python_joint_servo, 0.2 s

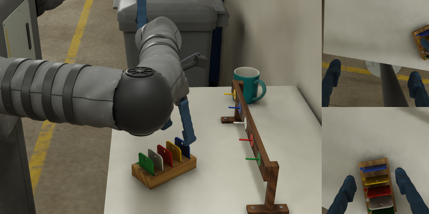R joints 92 22 -95 115 -128 93 -152, 448 20 957, 17 14 -97, 64 -77 0, 74. L joints 96 53 -63 129 -124 146 -153, 352 221 1144, 0 0 -100, 8 -100 0, 124. Camera 444 -989 1566, -3 88 -48, 100 4 0
right.servo_j([1.613, 0.381, -1.663, 2.008, -2.235, 1.615, -2.661])
right.gripper.move(0.074)
left.servo_j([1.682, 0.925, -1.096, 2.248, -2.169, 2.554, -2.663])
left.gripper.move(0.124)

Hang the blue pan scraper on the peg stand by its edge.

right.servo_j([1.614, 0.380, -1.663, 2.007, -2.234, 1.616, -2.662])
